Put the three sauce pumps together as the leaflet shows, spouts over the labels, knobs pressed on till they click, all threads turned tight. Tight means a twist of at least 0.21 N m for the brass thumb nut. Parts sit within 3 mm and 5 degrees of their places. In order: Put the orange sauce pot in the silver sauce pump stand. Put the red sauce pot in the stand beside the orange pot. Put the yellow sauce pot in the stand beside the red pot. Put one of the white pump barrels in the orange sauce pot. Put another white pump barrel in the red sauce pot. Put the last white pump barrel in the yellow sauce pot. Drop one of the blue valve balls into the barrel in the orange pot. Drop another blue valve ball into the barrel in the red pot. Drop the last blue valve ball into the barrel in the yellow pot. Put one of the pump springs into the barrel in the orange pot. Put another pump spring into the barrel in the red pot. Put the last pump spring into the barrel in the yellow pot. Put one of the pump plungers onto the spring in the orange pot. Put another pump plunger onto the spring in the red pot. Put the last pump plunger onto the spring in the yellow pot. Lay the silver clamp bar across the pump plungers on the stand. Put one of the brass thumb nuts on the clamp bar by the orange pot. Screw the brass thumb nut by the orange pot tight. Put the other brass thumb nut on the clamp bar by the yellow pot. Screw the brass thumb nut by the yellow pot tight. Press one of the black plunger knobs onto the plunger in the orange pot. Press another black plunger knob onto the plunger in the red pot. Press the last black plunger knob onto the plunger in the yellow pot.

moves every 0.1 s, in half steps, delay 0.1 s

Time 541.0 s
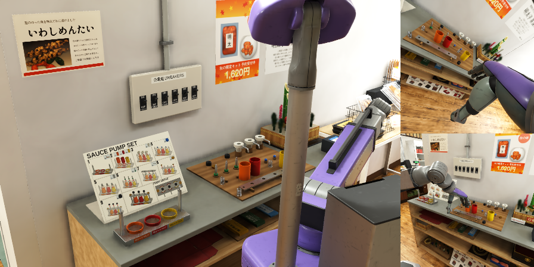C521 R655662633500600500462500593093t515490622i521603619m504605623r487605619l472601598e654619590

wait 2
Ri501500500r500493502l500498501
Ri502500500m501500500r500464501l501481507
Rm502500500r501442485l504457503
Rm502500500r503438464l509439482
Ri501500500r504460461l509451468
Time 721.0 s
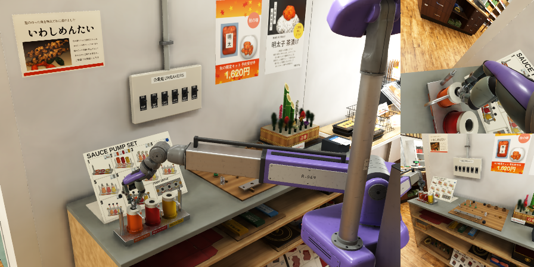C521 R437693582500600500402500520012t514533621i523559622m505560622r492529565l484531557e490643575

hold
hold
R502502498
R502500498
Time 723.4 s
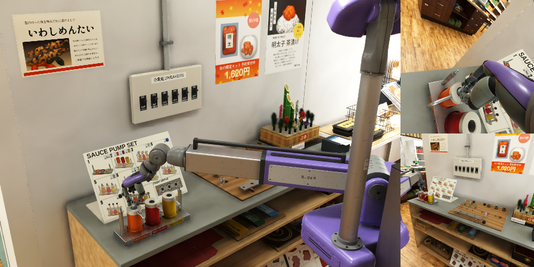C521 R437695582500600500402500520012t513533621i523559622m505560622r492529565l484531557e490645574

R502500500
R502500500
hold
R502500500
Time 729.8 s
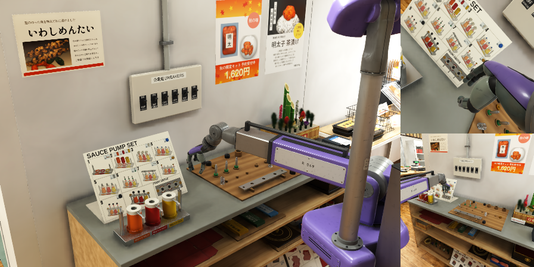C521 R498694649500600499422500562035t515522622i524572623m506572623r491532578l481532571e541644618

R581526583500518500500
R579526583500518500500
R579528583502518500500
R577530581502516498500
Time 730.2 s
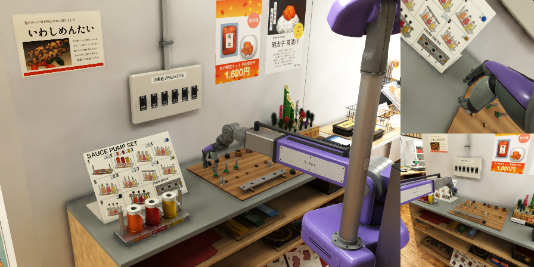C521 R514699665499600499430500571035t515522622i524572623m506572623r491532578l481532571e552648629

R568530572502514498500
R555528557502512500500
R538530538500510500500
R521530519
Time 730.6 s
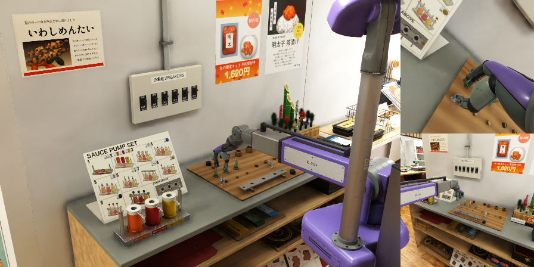C521 R525705678500600500436500577035t515522622i524572623m506572623r491532578l481532571e562653639

R510522507
R504512500502500500500
hold
hold
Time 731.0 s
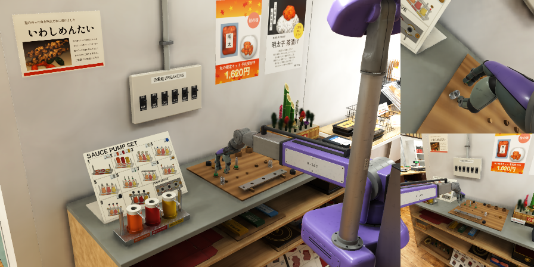C521 R527709680500600500438500578035t515522622i524572623m506572623r491532578l481532571e563657641

hold
R502520498
R504542498
R504554498
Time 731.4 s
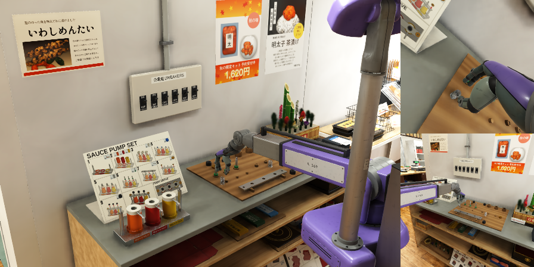C521 R527712680500600500438500578035t515522622i524572623m506572623r491532578l481532571e563658641

R504548496
R502528496
R502512498
hold
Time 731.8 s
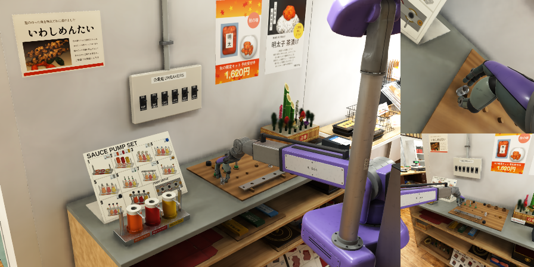C521 R527720680500600500438500578035t515522622i524572623m506572623r491532578l481532571e563666641

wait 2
Rt500504500i500497500m500497500
Rt500506500i500496500m500495500
Ri500496500m500495500
Rt500505500i500496500m500495500
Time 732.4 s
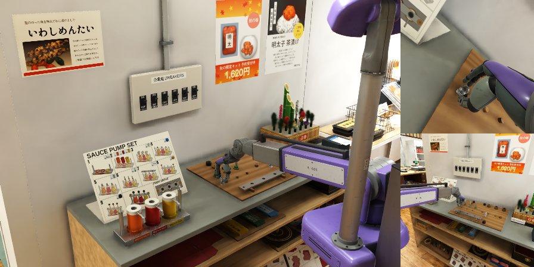C521 R527721680500600500438500578029t515525622i524570623m506570623r491532578l481532571e563667641

Rt500504500i500496500m500495500
Rt500504500i500495500m500495500
Rt500504500i500495500m500495500
Rt500505500i500495499m500495500
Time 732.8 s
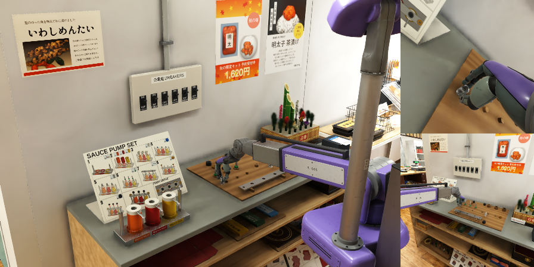C521 R527720680500600500438500578020t515530622i524566623m506565623r491532578l481532571e563667641

Rt500500499i500495499m500499500
Rt500505498i500499500m500498499
Rt501514495i499496499m500494497r500499497l501500498
Rt502522492i498492498m499490496r500499496l502499496
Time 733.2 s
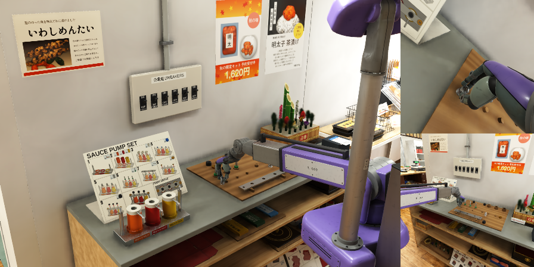C521 R527720680500600500438500578015t515531622i524562623m506562623r491532578l481532571e563667641

Rt502519493i498490498m499490496r500499496
Rt502518493r500499496l502500496
Rt502518493i498489497m500489495r500499496l502499496
Rr500499496
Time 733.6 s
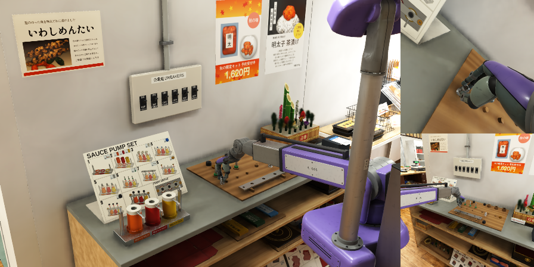C521 R527721680500600500438500578012t515534622i524562623m505561623r492531574l483531566e563667641

Rr500499496l501499496
R502494498
R500480496t501519492m500490496r500499496l501500497
R494464492500498500500r500499496l501500497
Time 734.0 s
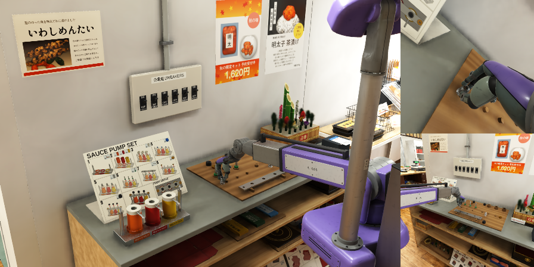C521 R528720680500600500438500578012t516534622i524561623m506560623r492529571l483530562e563667641

R481450477500494500500
R464444460500490500500r500500496
R449438441500488500500r500500496l500501499
R438436430500484500500
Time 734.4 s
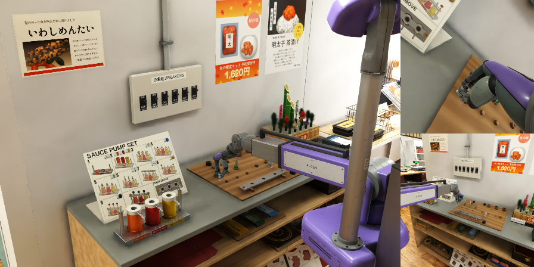C521 R524712676500600500435500576012t516534622i524562623m506561623r492528567l484530558e561660638

R432436424500482500500t501521491i498489497m499489495
R430440422500482500500r500500498
R427452418498482502500
R425460415498482502500
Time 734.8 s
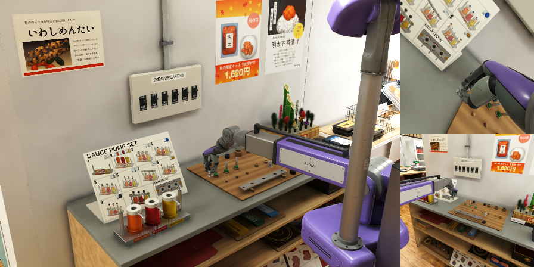C521 R512702664500600501428500570012t515534622i523562623m506561623r492528565l483531557e551650627

R425470413500482500500
R425472411500482500500
R423474411500482502500
R425476413498482502500
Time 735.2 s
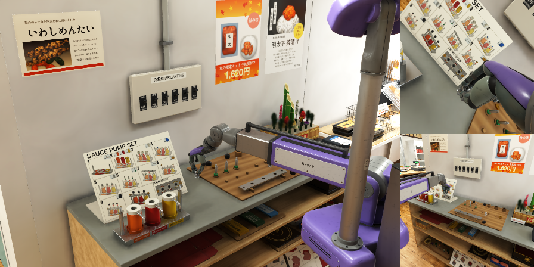C521 R495694645501600501419500559012t515534622i523562623m505561623r492528565l483531557e540644616

R423478411498482502500
R425480409498482502500
R425482407500482502500t501520492
R427484408500482500500
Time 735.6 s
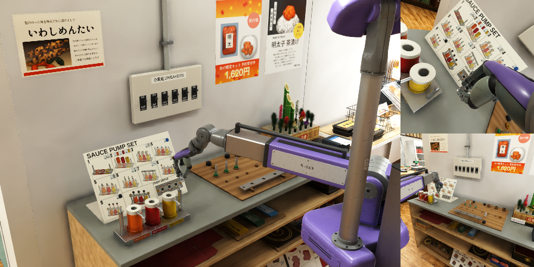C521 R480690627500600500413500549012t515534622i523562623m505561623r492528565l483531557e528641604

R427486408500482500500
R429488408498482502500
R431490408498482502500
R437494416498484502500
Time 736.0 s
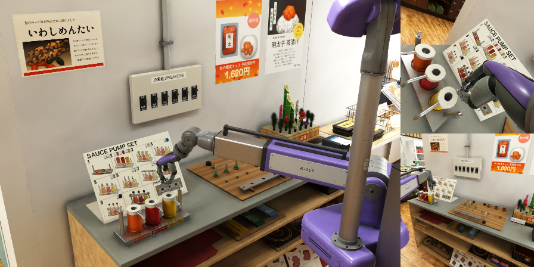C521 R467687611500600501408500539012t515534622i523562623m505561623r492528565l483531557e515639592

R450500433500486502500
R465508454500490502500
R483520475
R495528490
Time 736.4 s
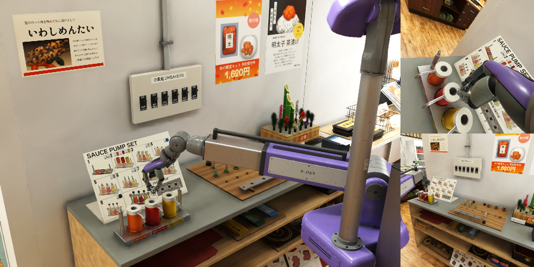C521 R454688595500600500404500529012t515534622i523562623m505561623r492528565l483531557e506639583

R502520498t500519492
R502506500
hold
R502498500
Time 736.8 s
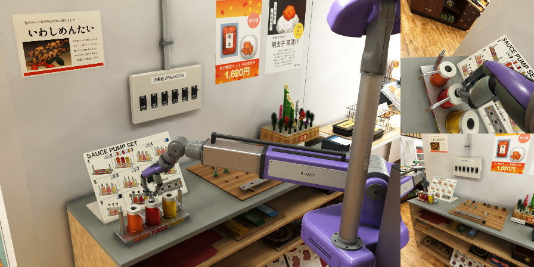C521 R453692594499600500404499528012t515534622i523562623m505561623r492528565l483531557e506642582

hold
R502500500
R504504502
R504508502
R504510502
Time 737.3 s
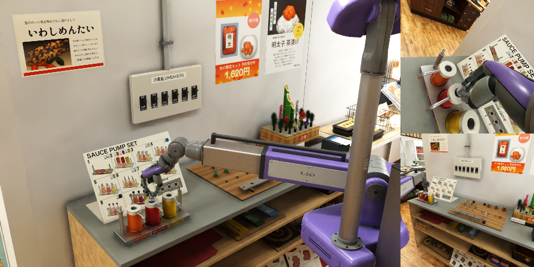C521 R453692594499600500404499528012t514534622i523562623m505561623r492528565l483531557e506643582

R502510500
R502510500
R502510500
R502510500
